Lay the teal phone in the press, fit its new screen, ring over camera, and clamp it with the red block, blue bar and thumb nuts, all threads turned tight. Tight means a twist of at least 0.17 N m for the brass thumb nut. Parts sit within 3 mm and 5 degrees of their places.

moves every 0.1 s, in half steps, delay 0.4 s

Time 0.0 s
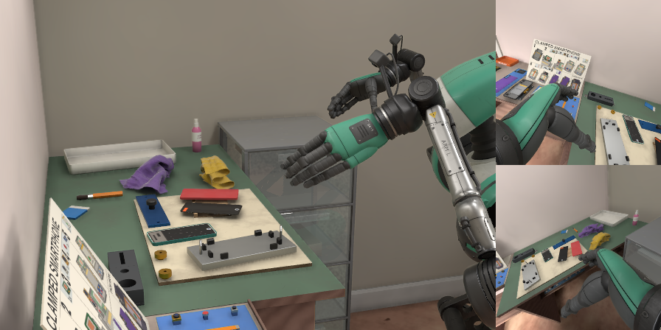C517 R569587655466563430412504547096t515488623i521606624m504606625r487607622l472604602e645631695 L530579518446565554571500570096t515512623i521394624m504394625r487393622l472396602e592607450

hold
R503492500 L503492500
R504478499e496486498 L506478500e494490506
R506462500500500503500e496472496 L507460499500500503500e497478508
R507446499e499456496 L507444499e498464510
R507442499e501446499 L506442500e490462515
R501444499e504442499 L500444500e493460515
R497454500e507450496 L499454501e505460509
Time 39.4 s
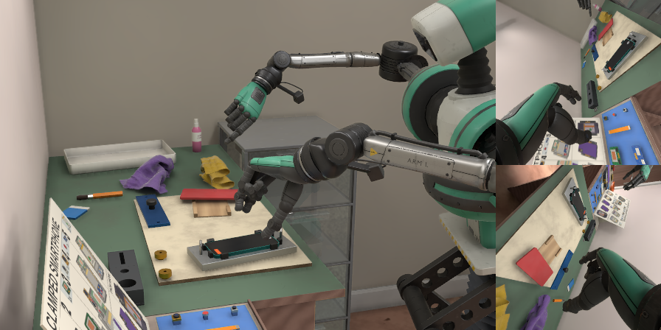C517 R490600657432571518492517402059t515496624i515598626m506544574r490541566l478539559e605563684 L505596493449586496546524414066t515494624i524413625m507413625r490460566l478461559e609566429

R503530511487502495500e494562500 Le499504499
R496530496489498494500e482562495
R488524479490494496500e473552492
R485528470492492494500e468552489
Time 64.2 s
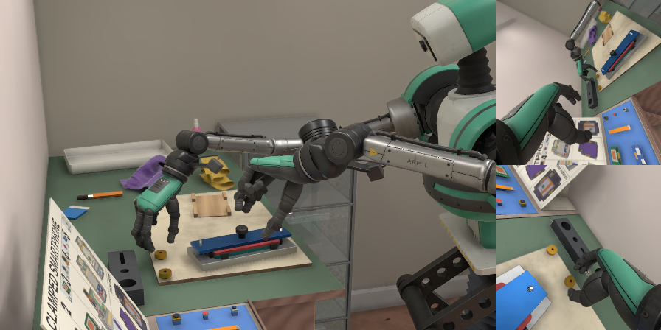C517 R455638561501600500425501433039t515520624i524574626m506574625r490540566l479539559e545599616 L505596493449586496546524414066t515494624i524413625m507413625r490460566l478461559e609566429

R501524501
R500522500
R500520500
R501514499
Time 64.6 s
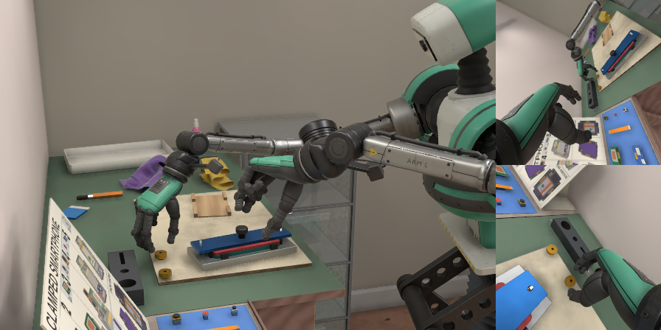C517 R455639561501600500425501433039t515520624i524574626m506574625r490540566l479539559e545600616 L505596493449586496546524414066t515494624i524413625m507413625r490460566l478461559e609566429

R501506499
hold
hold
Rt500506500i500494500m500494500
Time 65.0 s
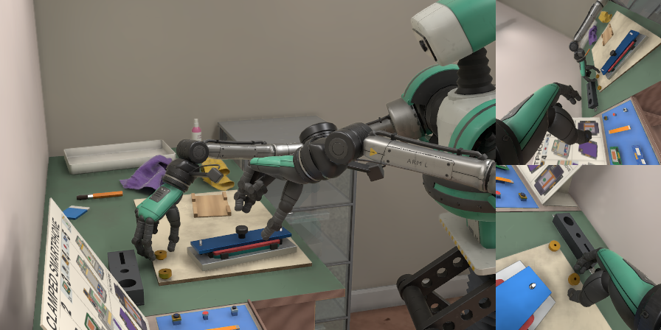C517 R455643561501600500425501433039t515520624i524574626m506574625r490540566l479539559e546602616 L505596493449586496546524414066t515494624i524413625m507413625r490460566l478461559e609566429

Rt500511500i500488500m500489500
Rt500512500i500488500m500488500
Rt500503499i500498499m500498499
Rt501508498i499497498m500498498r500500498l500501498
Rt502514495i499494497m500496497r500500497l501500497
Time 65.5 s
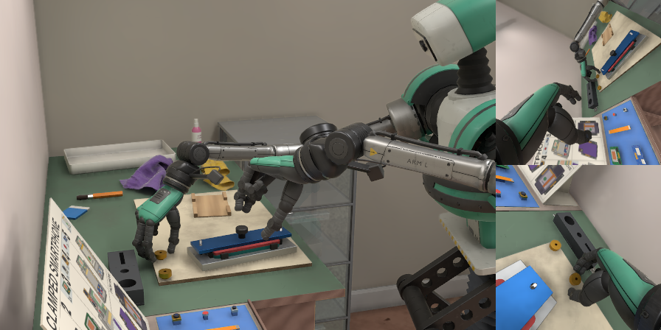C517 R455644561501600500425501433029t515525624i524568626m506569626r490540566l479539559e546602616 L505596493449586496546524414066t515494624i524413625m507413625r490460566l478461559e609566429

Rt502515496i499492498m500493498l501501497
Rt501514496i499491498m500493498r500500497l501501497
Rr500500497
Rl500500498
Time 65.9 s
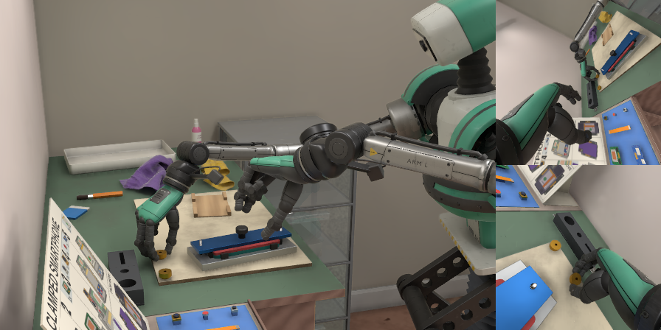C517 R455644561501600500425501433020t515530624i524565625m506565624r491540564l479539558e546602616 L505596493449586496546524414066t515494624i524413625m507413625r490460566l478461559e609566429

Rt501514496r500500497l500500498
R501498501 Lt500498500i500503500m500503500
R504488502r499501497l500501498 L496502504500498497500t500492500i500508500m500508500
R508474503500498500500 L490508513500494497500t500488500i500512500m500512500
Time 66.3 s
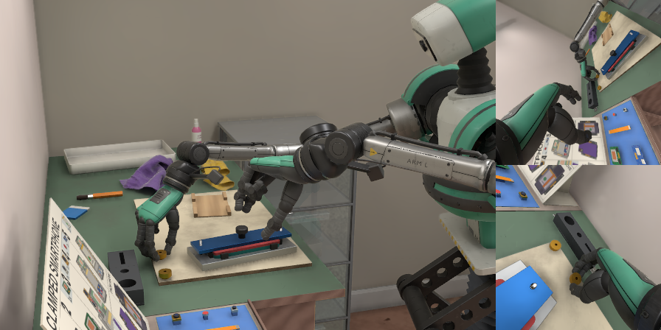C517 R455644561501600500425501433019t515530624i524564625m506564625r491540561l479540555e546602616 L505596493449586496546524414066t515494624i524413625m507413625r490460566l478461559e609566429

R522452506500490500500e499492531 L478516524500488494500t500494500i500506500m500507500
R539438509500480500500r500501499l500501499 L468522533502482490500t501495499i500503499m500503499r500500499
R562436516500470500500 L454530544503474486500t501500500i500502500m500502500r500501500e393624527
R577444520499464499500 L445538553503470483500t500497500i500503500m500503500r500501500
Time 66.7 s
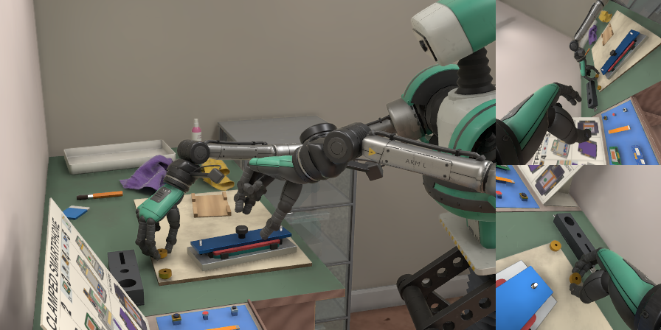C517 R455641561501600500426501433019t515530624i524564625m506564625r490541558l479541552e546602617 L504597494450587496548523415051t515487625i524420625m506420626r490460566l478461559e607569429

R593460525500458497500r500501499l500500499 L439548558505466482500t500495500m500503500r500500499
R603474526500452497500 L439556561505466482500t501485498i499507499m500507498r500500498l501500498
R608488526500450497500 L439564561506466483500t500499500i500501500m500501500r500499500l501500500
R608496526500450497500 L439568561506466483500m500498500
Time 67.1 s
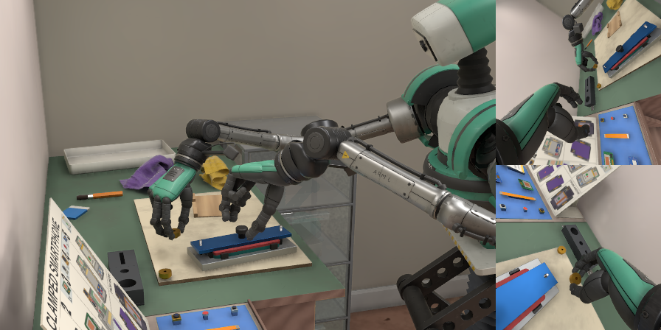C517 R466629564500600500439500421019t515530624i524564625m506564625r490541557l478542551e548602628 L495603502460591490563520425043t515483624i524425625m506425625r490460566l478461559e588590433

R607500525500450497500 L438568559507466485500m500497501
R605500526500450497500 L438564559507466485500r500500501
R604500528500450497500 L439558558510466485500
R600500526500452497500e533508543 L439552558512466486500
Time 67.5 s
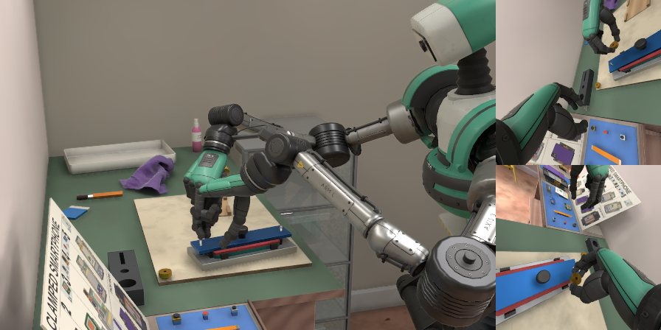C517 R487626569499600501468500405019t515530624i524564625m506564625r490542556l478542551e554608639 L483616513475596487581513443035t515477624i523427625m506428625r490460565l479461559e569603448

R587506522500460497500 L441546557512466489500
R572512517500468497500 L444538554512468489500
R549518511500476497500 L449532546512472492500
R531518506500484497500 L460524536510478493500
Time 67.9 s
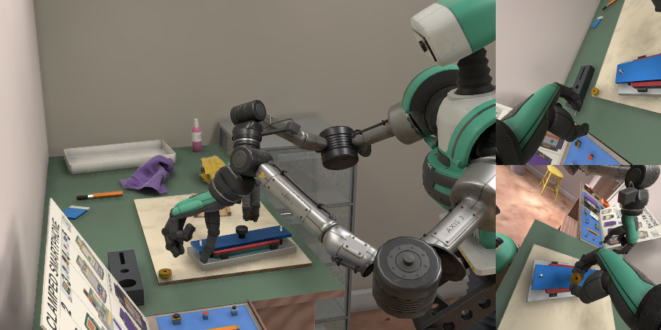C517 R505626574499600501497501400019t515530624i524564625m506564625r490542556l478542551e559611646 L473627524488599489592507462038t515480624i523427625m506426625r490460566l479461559e559608461

R516512502 L471516525507484496500
R507504502499498499500 L481508515504490499500
L491504505
hold
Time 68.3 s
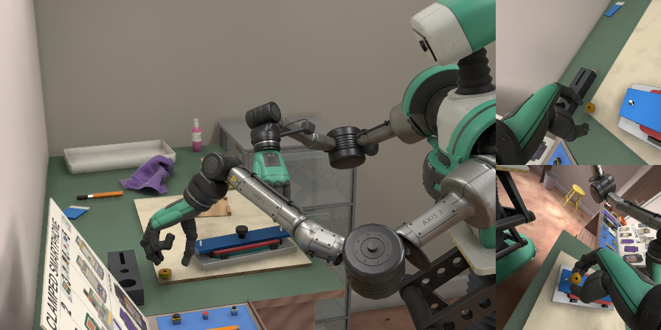C517 R518629577499600501519501402019t515530624i524564625m506564625r490542556l478542551e565613653 L462635535498600497599501484038t515480624i523427625m506426625r490460566l479461559e550609480

L500500500500500500500
hold
hold
L503508500501500501500
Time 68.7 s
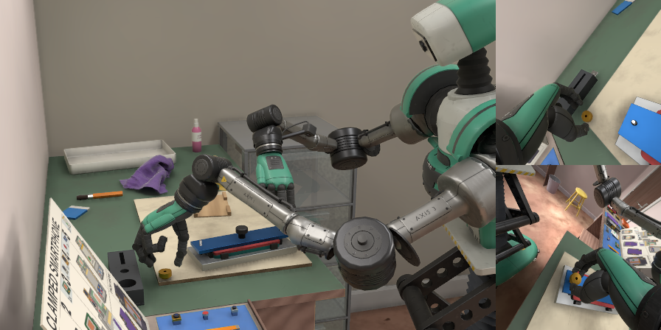C517 R519629577500600500520500402019t515530624i524564625m506564625r490542556l478542551e566613653 L459636537499600499599501488038t515480624i523427625m506426625r490460566l479461559e549609483

L504516499
L504522499503500500500
L501522499
L500520500
L500514500
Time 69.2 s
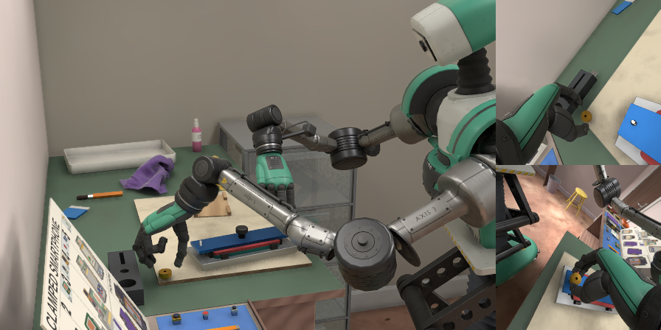C517 R519629577500600500520500402019t515530624i524564625m506564625r490542556l478542551e566613653 L459638537499600499599501488038t515480624i523427625m506426625r490460566l479461559e549610483

hold
L500502500
Lt500497500i500502500m500503500
Lt500491500i500508500m500508500
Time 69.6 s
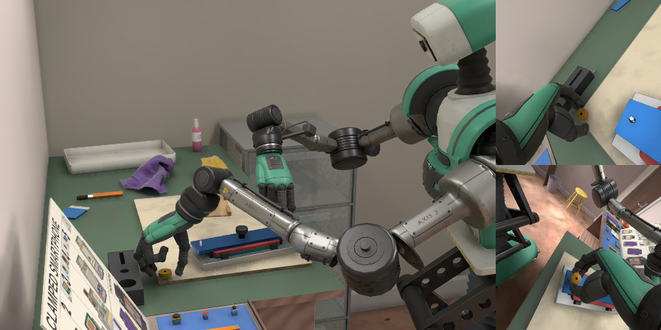C517 R519629577500600500520500402019t515530624i524564625m506564625r490542556l478542551e566613653 L459642537499600500599501488038t515480624i523427625m506426625r490460566l479461559e550612483

Lt500488500i500511500m500512500
Lt500498500i500501500m500501500
Lt500493498i500503499m500503499r500500499l500500499
Lt501487496i499506498m500505497r500500497l500500497
Lt501483495i499509498m499509497
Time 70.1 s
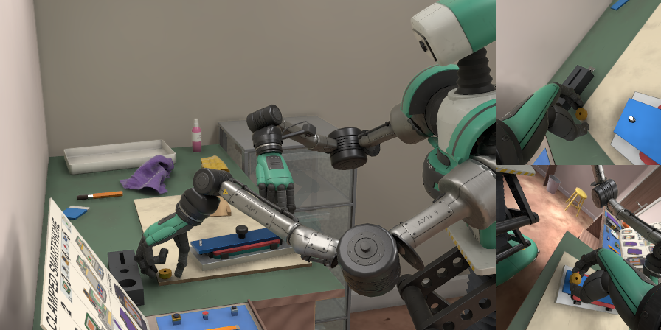C517 R519629577500600500520500402019t515530624i524564625m506564625r490542556l478542551e566613653 L459642537499600500599501488032t515477624i523429625m506430625r490460566l479461559e550612483

Rm500493497r500501500 Lr500500497
Lr500500497l501499498
Ll501499498
Lr500500497l500499498
